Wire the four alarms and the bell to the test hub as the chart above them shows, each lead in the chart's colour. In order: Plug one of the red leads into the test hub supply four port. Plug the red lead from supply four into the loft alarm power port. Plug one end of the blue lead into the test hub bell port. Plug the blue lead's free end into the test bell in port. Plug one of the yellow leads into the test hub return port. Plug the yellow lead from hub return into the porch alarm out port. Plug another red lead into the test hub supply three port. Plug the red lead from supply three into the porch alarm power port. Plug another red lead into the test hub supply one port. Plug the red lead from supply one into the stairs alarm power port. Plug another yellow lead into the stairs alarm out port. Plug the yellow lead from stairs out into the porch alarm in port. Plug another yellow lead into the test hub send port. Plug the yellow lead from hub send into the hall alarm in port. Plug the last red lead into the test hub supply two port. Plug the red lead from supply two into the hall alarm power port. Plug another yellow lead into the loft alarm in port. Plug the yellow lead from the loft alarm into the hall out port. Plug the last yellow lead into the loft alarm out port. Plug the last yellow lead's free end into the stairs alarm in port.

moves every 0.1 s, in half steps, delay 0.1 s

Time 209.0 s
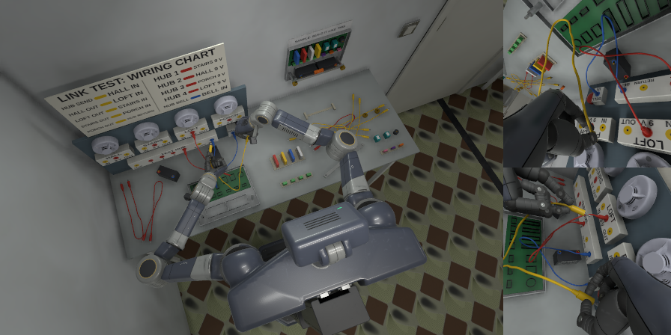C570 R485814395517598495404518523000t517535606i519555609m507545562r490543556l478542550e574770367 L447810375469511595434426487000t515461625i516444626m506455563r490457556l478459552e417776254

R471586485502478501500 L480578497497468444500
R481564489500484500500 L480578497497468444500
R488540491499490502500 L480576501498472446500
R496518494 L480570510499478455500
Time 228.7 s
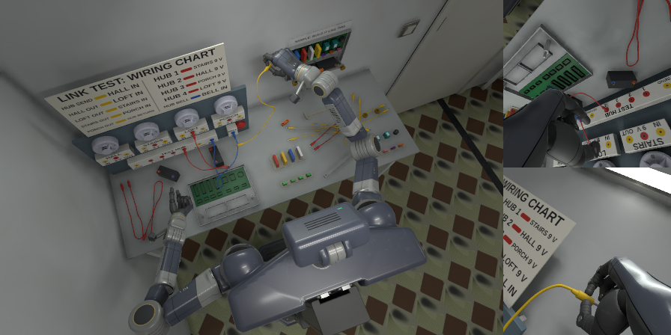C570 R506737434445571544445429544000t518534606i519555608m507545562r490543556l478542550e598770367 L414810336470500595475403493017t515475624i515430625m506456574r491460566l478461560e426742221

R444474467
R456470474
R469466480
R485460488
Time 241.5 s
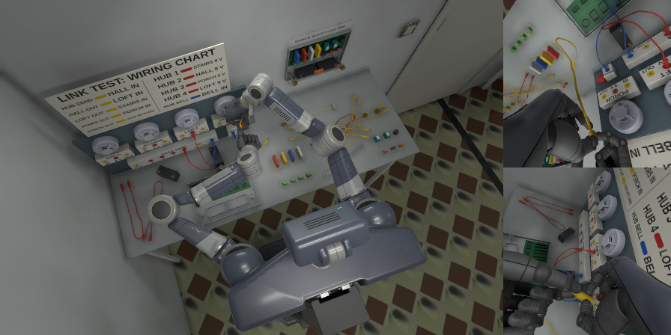C570 R482772393517598494402518511000t518534606i519555608m507545562r490543556l478542550e561751364 L482770385471508596474403500002t515466624i516441626m506456574r491460566l478461560e428739299

Lt500496500i500500499
Li500500499
hold
Lt500498499i501508498l501500499
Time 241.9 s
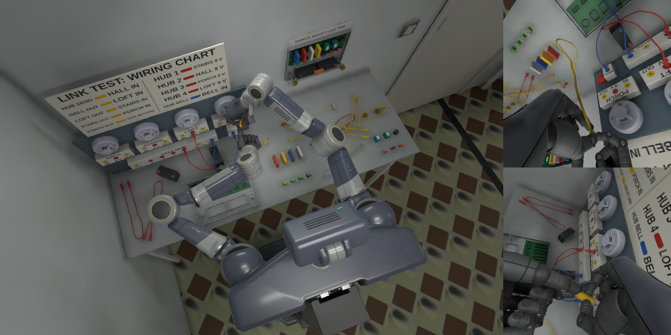C570 R482772393517598493402518511000t517534606i519555608m507545562r490543556l478542550e561751364 L482770384471508596474403500000t515462624i516443626m506456574r491460566l478461560e428739299

Lt501494498i502512497m500500497r499500497l501500497
Rt500506498i502492495
Rt500500501i500499500 Lm500500497r500500497l501500497
Rt500498500i500501500 Lm500500497r500500497l501500497
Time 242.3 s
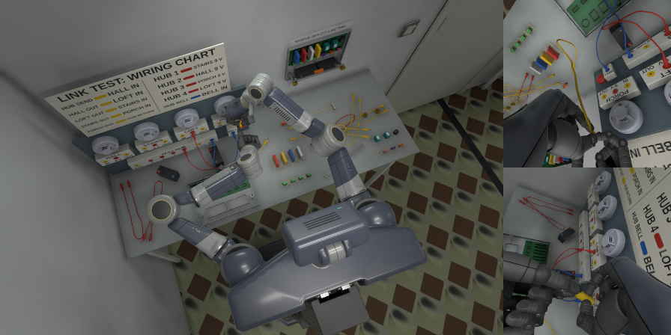C570 R482772393517598493402517511001t517534607i519555609m507545562r490543556l478542550e561751364 L482770384471508596474403500000t515463624i517446626m506456571r490460563l479461557e428739299

Rt500497501i499503500 Lm500500497
Rt500496499i499504499 Lm500500497r500500497l500500498
Rt500493499i499511499m500499503r500499502l500499501 Lm500500497r500499497l500500498
Rt500493500i499510499m500499506r501496504l501498505
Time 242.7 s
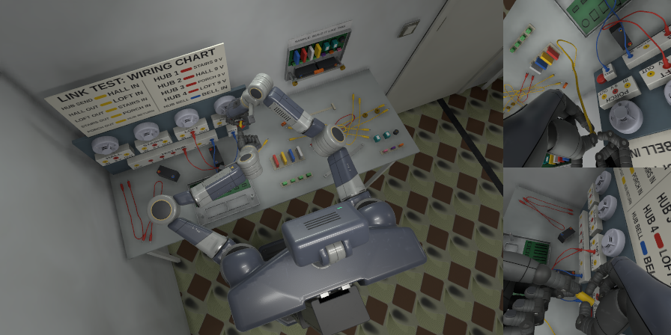C570 R482772393517598493402518511005t517531607i518558609m507545562r490543556l478542550e561751364 L482770385471508595474403500000t516463624i517446626m506456568r490460560l479461555e428739299

Rt500498500i499507500m499500507r500499505l501499504 Lm500500497r500499498l500499498
Rm499500506r500499503l501499506
Rm500500506r500501505
R502496501l500499504 Lm500499498r499499499l500499499
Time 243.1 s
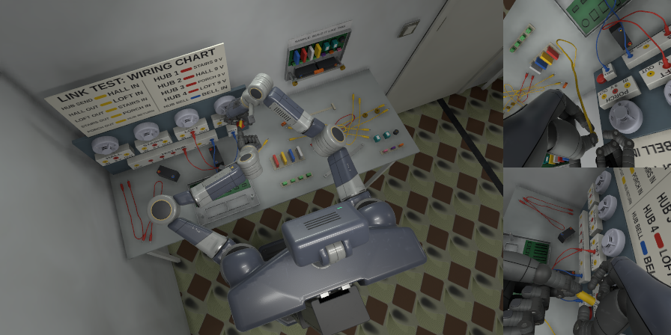C570 R482772393517598494402518511014t517527607i517567608m506544570r490541561l478540556e561751364 L482770385471508595474403500000t516463624i517446626m506456565r490459558l479460552e428739299

R502490505
R505478515r500500502
R506464524
R511472529501502503500r500499501
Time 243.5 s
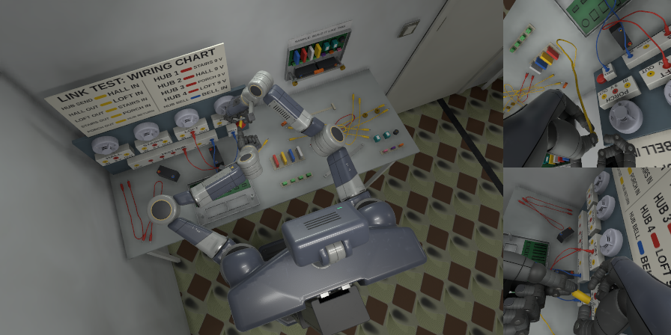C570 R482769396517598493402518511014t517527606i517568608m507544574r490541565l478539559e558746363 L482770385471508595474403500000t516463624i517446626m506455563r490458557l478459552e428739299

R518498532503506503500r500499501
R525536530503510503500m500500501
R530572528502514505500
R535594527502516505500e560574524 Le501502503
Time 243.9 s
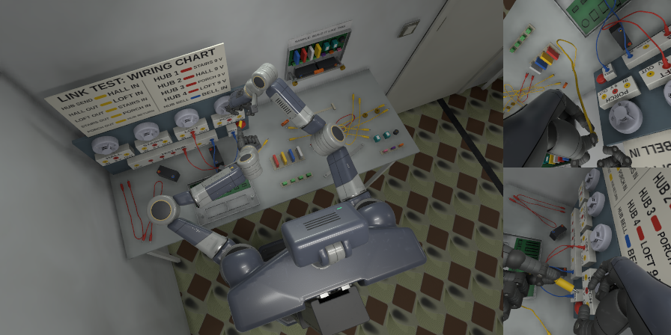C570 R486772403514599494403515517014t517527606i517568608m507544574r490540566l478539559e564752365 L482770384471508596474403500000t516463624i517446626m506455563r490458557l478459552e428739299

R535602526504516506500e560576515
R534602523504516506500e552574508
R534602523502516505500e547570500
R532600522504516506500e542566496 L497502501502502501500
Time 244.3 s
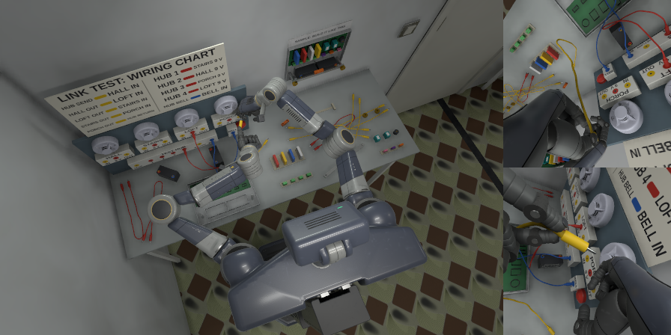C570 R493795409510599495405511529014t517527606i517568608m507544574r490540566l478539559e577768368 L483770385471508596474403500000t516463624i517446626m506455563r490458557l478459552e428739299

R532600524504516506500 L491510512504508499500
R532602524504516506500 L484520528504516499500
R532602524505516504500 L474530544508522501500
R532602524505516504500 L474532544511524500500
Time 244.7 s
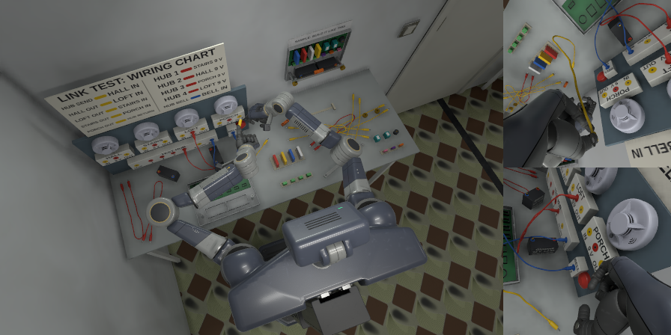C570 R500818415505600497409506541014t517527606i517568608m507544574r490540566l478539559e585783364 L480773390480505598474403499000t516463624i517446626m506455563r490458557l478459552e424745296

R532600524504516506500e522548480 L480526533506520500500
R532598522504516506500 L489514517504512501500
R530598522502514505500 L498504506
R524592515503510503500i500499500 L503500499
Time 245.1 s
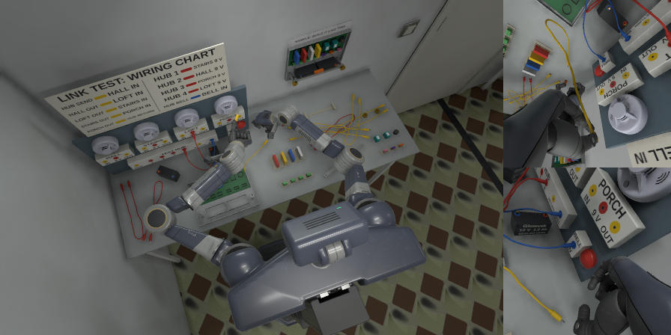C570 R505838420502600499414502551014t517527606i517568608m507544574r490540566l478539559e589791361 L476778396491500600474403498000t516463624i517446626m506455563r490458557l478459552e422750293

R514582507503506503500
R506564502
R503542499
R501522498
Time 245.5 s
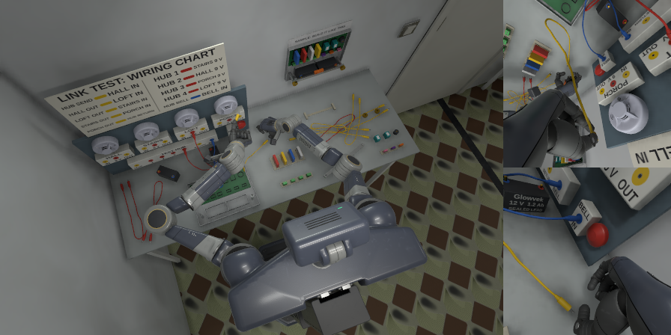C570 R508857423499600500417500555013t517527606i517567608m507544574r490540566l478539559e587799356 L477778396491500600474403498000t516463624i517446626m506455563r490458557l478459552e422750293

hold
R501500496500502500500
hold
hold
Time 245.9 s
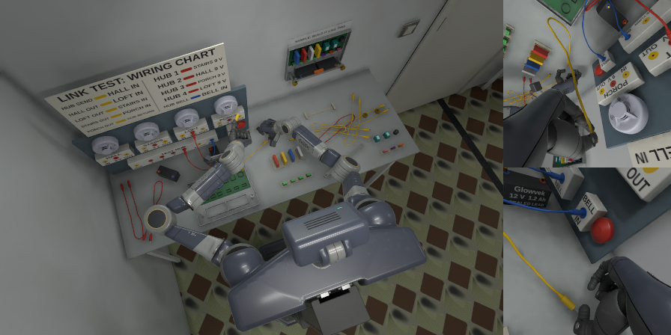C570 R508859423499600500417500556013t517527606i517567608m507544574r490540566l478539559e586799356 L477778396491500600474403498000t516463624i517446626m506455563r490458557l478459552e422750293

hold
hold
hold
R501506496500506500500
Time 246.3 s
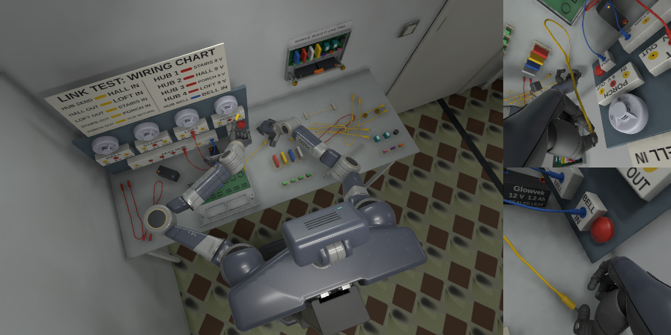C570 R508859423499600500417500556013t517527606i517567608m507544574r490540566l478539559e586799356 L477778396491500600474403498000t516463624i517446626m506455563r490458557l478459552e422750293

R500516494501512498500
R499528491501520498500e495504496
R498536489500524500500
R499536491500518500500
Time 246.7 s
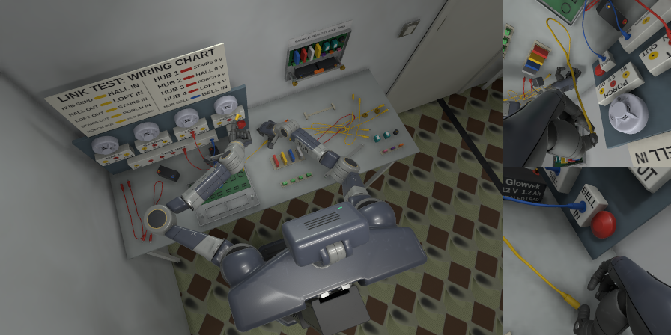C570 R508864422500600500424500565013t517527606i517567608m507544574r490540566l478539559e586801354 L477778396491500600474403498000t516463624i517446626m506455563r490458557l478459552e422750293

R499530496
R501522496502502501500
R501514496
R503506499
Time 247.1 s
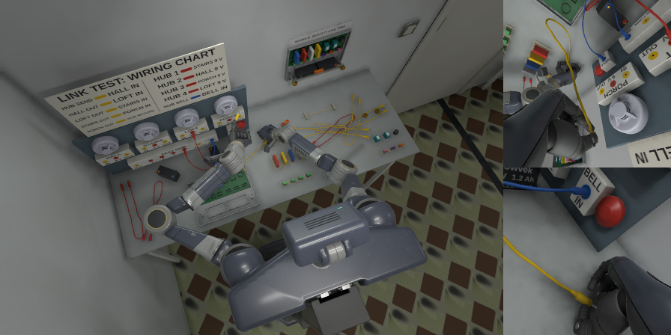C570 R508871421500600500428500569013t517527606i517567608m507544574r490540566l478539559e584802353 L477778396491500600474403498000t516463624i517446626m506455563r490458557l478459552e422750293

hold
hold
hold
hold
hold
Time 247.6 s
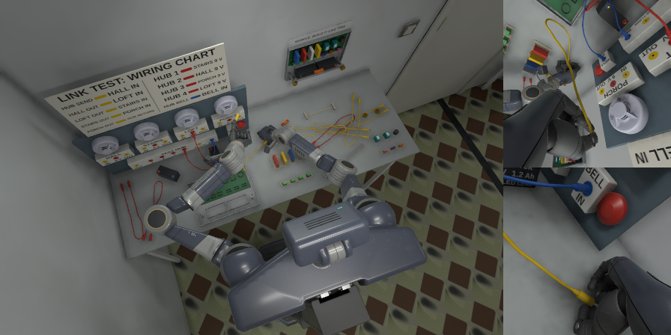C570 R508871422500600500428500569013t517527606i517567608m507544574r490540566l478539559e584802353 L477778396491500600474403498000t516463624i517446626m506455563r490458557l478459552e422750293

R501496496
hold
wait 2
Rt500505500i501495500
hold
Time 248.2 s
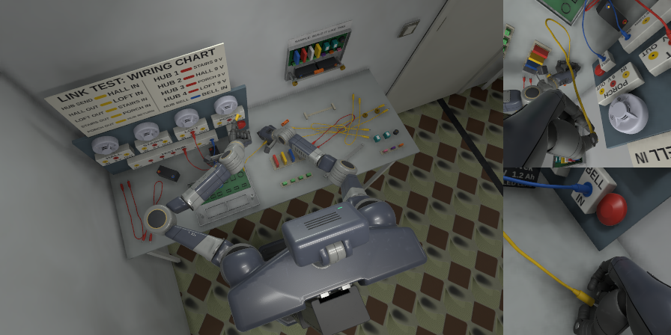C570 R508871421500600500428500569013t517527606i517567608m507544574r490540566l478539559e584802353 L477778396491500600474403498000t516463624i517446626m506455563r490458557l478459552e422750293

Ri501495500
Ri500495500
Rt500501500i500495500
Rt500502500i500495500
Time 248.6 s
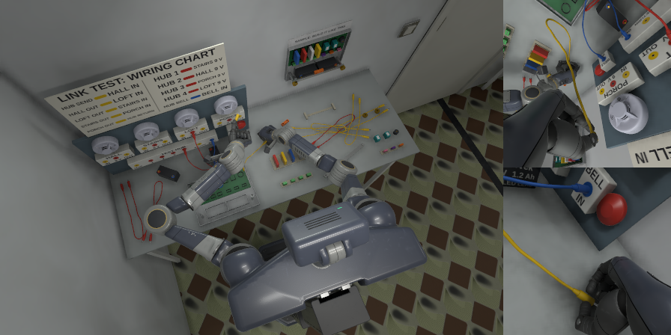C570 R508871421500600500428500569004t517532607i518559608m507544574r490540566l478539559e584802353 L477778396491500600474403498000t516463624i517446626m506455563r490458557l478459552e422750293

Rt500503500i501494500
Rt500504500i501495500
Rt501501499i501497498
Rt501506496i501493495m500500497r500500498l501500498
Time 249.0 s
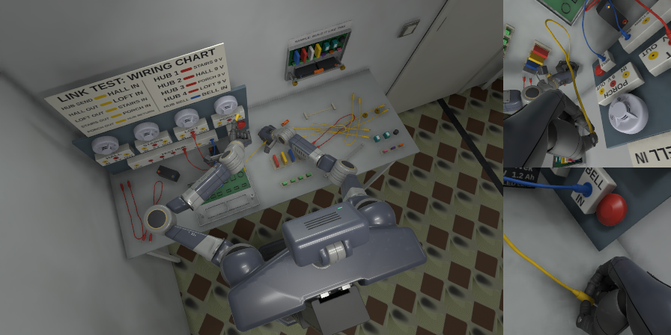C570 R508871421500600500428500569001t517534607i519556609m507544574r490540566l478539559e584802353 L477778396491500600474403498000t516463624i517446626m506455563r490458557l478459552e422750293

Rt501511493i502489492r500500497
Rt501513493i502489492m500500497l501501497
R501496498t501514493i502487492m500500497r500500497
R501490498i501486492m500500497r500500497l500500498
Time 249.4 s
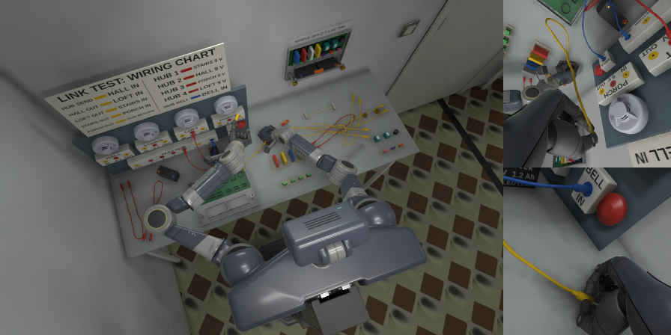C570 R508871421500600500428500569000t518535606i521555608m507544571r490540563l479540556e584802353 L477778396491500600474403498000t516463624i517446626m506455563r490458557l478459552e422750293

R499478496m500500497r500500497l500500498
R500462494t502513493m500500497r500500497l500500498
R496444492 L499504496
R495428492i502487491m500500497r500501497l500501498e514480516 L498514495
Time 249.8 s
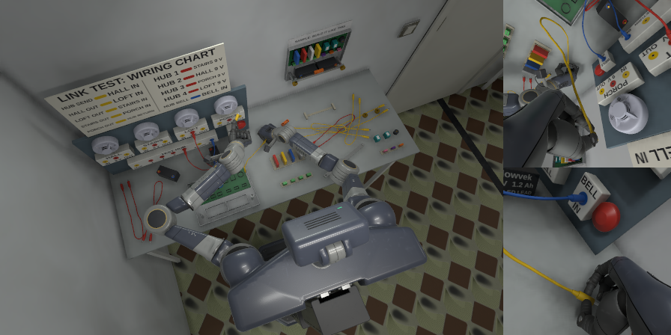C570 R507863421500600501428499569000t517535606i520555609m507544567r490540559l479540554e587801354 L476778396491500600474403498000t516463624i517446626m506455563r490458557l478459552e422750293

R493414489e514474520 L489528494
R493404489m500500497l500501498e510472520 L478542490
R493398489498500499500r499501499e507466522 L458542481500498500500
R493394491 L434530472500496500500
